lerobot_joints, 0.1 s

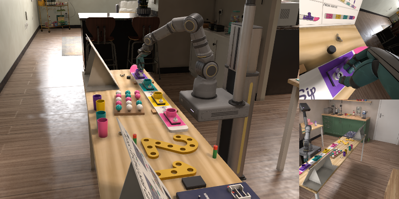R joints -5 16 -55 111 0 33 25, 354 -329 77, -5 11 -99, 32 -94 -12, 17, tips 12 24 105, 18 54 106, 4 54 106. Torso joints 430. Base. Camera 800 1471 589, -25 -90 -36, -96 26 2
{"j1.pos": -5.2, "j2.pos": 15.5, "j3.pos": -55.3, "j4.pos": 110.7, "j5.pos": 0.1, "j6.pos": 32.7, "j7.pos": 24.7, "grip.pos": 22, "thumb_x.pos": 11.8, "thumb_y.pos": 24.1, "thumb_z.pos": 104.9, "index_x.pos": 17.9, "index_y.pos": 53.9, "index_z.pos": 105.6, "middle_x.pos": 3.6, "middle_y.pos": 54.3, "middle_z.pos": 105.6, "t1.pos": 429.7, "forward.pos": 0.0, "left.pos": 0.0, "turn_left.pos": 0.0}

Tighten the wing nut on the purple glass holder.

{"j1.pos": 17.8, "j2.pos": 14.7, "j3.pos": -37.4, "j4.pos": 105.4, "j5.pos": 21.3, "j6.pos": 39.8, "j7.pos": -25.4, "grip.pos": 22, "thumb_x.pos": 12.0, "thumb_y.pos": 23.7, "thumb_z.pos": 104.9, "index_x.pos": 17.9, "index_y.pos": 54.0, "index_z.pos": 105.6, "middle_x.pos": 3.6, "middle_y.pos": 53.8, "middle_z.pos": 105.7, "t1.pos": 429.7, "forward.pos": 0.0, "left.pos": 0.0, "turn_left.pos": 0.0}
